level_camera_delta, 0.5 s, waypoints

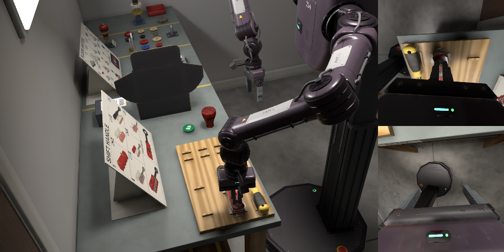R 192 918 1353, 2 98 -17, -25 17 95, 110. L 58 935 783, -1 100 0, -100 -1 -7, 8. Base. Camera 1851, -6 62 78, 99 10 0

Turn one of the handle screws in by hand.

R500500500500500500500 L500500500500524500515 B500500500
